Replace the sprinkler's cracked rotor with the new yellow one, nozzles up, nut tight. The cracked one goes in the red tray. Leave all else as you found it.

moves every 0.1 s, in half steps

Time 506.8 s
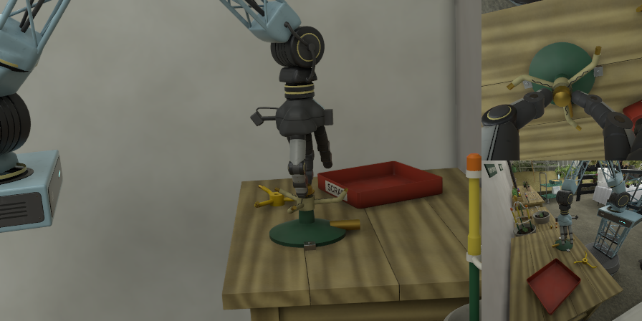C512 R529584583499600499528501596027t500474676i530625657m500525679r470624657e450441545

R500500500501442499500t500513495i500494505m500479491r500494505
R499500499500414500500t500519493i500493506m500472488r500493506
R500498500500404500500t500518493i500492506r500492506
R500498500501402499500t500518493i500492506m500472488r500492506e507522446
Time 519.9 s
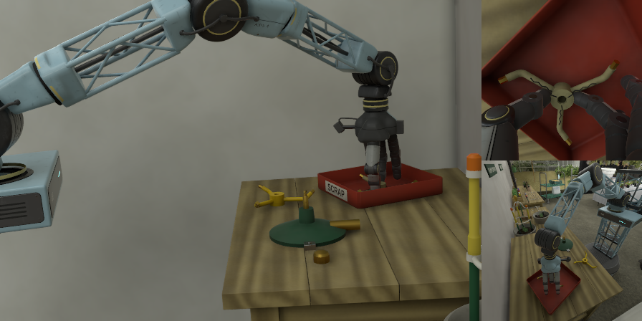C512 R578603646500600499538501592030t500473675i530595676m500526677r470595676e489492586

Rt500499500m500500501
R499504499500502500500m500501500
R499502501t500500499
R499498501t500499500m500500499
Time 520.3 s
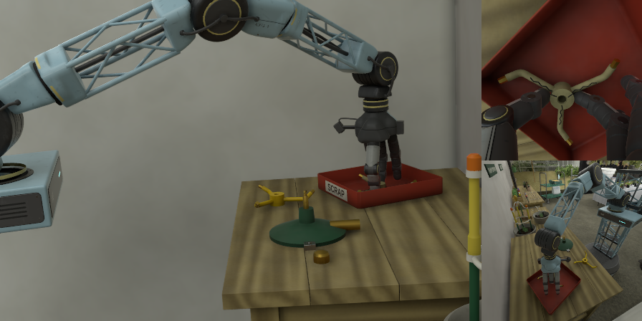C512 R578603646500600499539501592034t500471675i530595676m500528678r470595676e489492586

R500484500t500495500i500502499m500504500r500502499
R500466500t500490500i500515492m500509500r500514492
R500438500t500490500i500517491m500510500r500517491
R494422500i500516490m500506500r500516490
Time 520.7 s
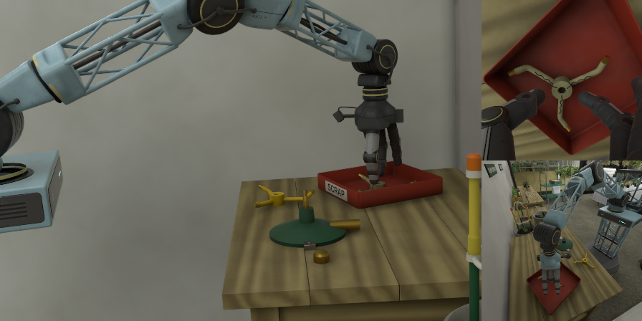C512 R578594646500600499539500592051t500462675i530609669m500537678r470609668e488489586

R466428496500498500500i500515489r500514491
R434448494500496500500t500499501i500513490r500512491
R411470493500494500500r500509493e460420466
R400488493500494503500
